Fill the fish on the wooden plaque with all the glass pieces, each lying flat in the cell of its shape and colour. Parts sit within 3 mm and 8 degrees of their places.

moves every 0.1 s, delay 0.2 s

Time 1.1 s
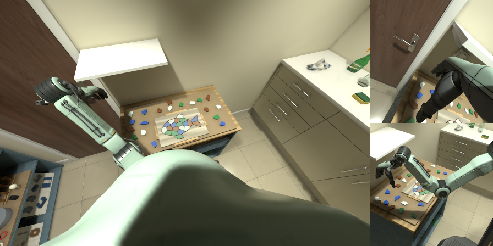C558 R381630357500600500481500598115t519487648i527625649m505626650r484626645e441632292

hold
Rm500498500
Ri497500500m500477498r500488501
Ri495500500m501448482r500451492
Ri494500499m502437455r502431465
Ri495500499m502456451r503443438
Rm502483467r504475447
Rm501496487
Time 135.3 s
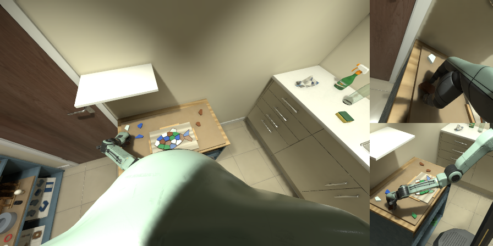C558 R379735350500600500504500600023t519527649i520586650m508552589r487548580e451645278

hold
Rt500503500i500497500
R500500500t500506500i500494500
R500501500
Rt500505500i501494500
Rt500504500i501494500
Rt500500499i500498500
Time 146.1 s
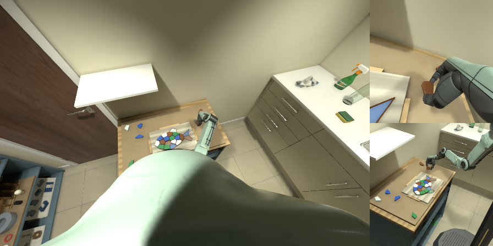C558 R527725396479598500507501600022t520527649i520584650m508553580r487549571e515654287

R475498481498521501500m500501497r500501497
R475499482498521501500
R474500481497521501500
R474501481497521501500
R474501481498522502500
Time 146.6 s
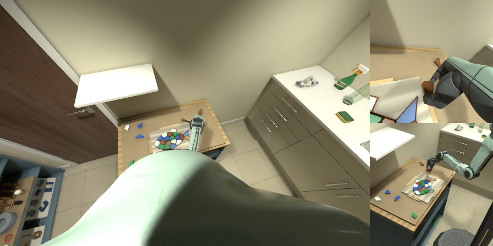C558 R513722385479598505548506587023t520527649i520584650m508554576r487551568e503661268

R473500481498522502500
R473500480498523502500
R471501479498524503500
R470500478498525503500
R469500477497526503500
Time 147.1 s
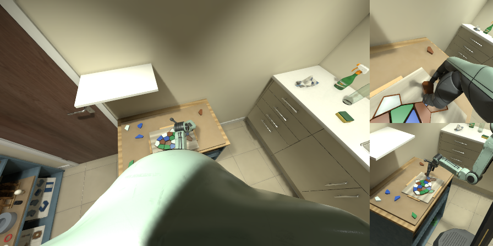C558 R500722375479597510578510562023t520527649i520584650m508554576r487551568e499662261

R467501476498527504500
R466501475498527504500
R464501474498528504500
R463501473498530505500
R464502474499529505500
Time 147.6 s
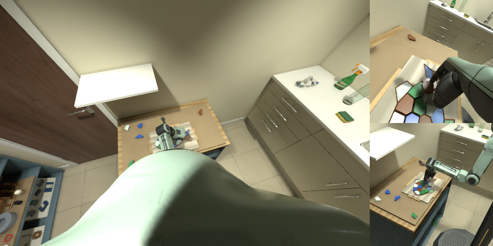C558 R483722361481596519597516516023t520527649i520584650m508554576r487551568e496662260

R467502476499526504500
R474503482499520503500
R485503490498512503500
R494503496498505502500
R498502499
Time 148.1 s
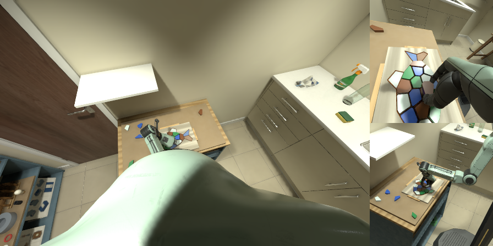C558 R467723349487595528593521471023t520527649i520584650m508554576r487551568e490661265

Rt499508499r499501500
R500501500
hold
hold
hold
